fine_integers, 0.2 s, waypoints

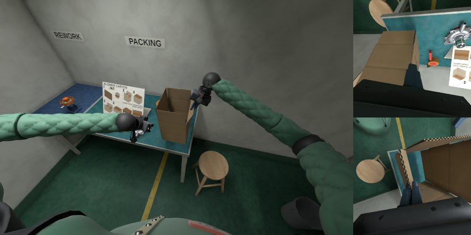R 730 -41 350, 5 36 -93, 12 93 36, 3. L 624 199 296, 59 -32 -74, 46 89 -2, 0. Base. Head 5 46. Camera 144 10 876, 69 6 -72, 8 -100 0
73041,-4128,35027,1920,30586,5702,301,62415,19905,29571,5700,23517,-2429,0,0,0,0,819,7988

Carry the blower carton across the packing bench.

71618,-4508,30373,2395,30511,5741,0,59556,15538,28155,3938,23209,-1610,0,2,-4,7,821,7987
